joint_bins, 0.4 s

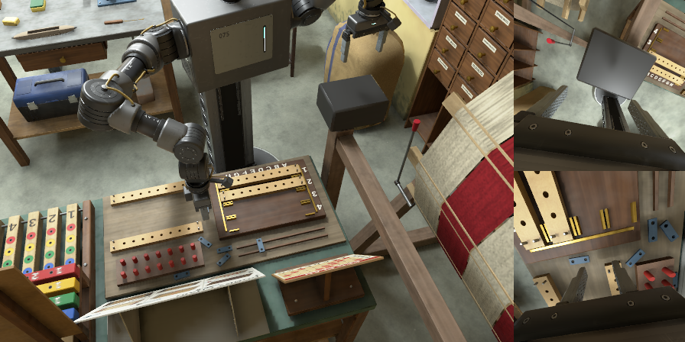R joints 108 39 -123 106 -66 8 -105, 513 -307 74, 0 1 -100, 98 -18 0, 46. L joints 156 32 -123 115 -75 51 162, 409 263 395, 0 0 -100, -2 -100 0, 110. Torso joints 682. Base. Camera 1230 -436 1129, -58 25 -78, 42 91 -2

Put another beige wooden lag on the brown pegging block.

129 154 118 108 128 131 82 106 128 128 128 128 128 128 128 255 128 128 128 128
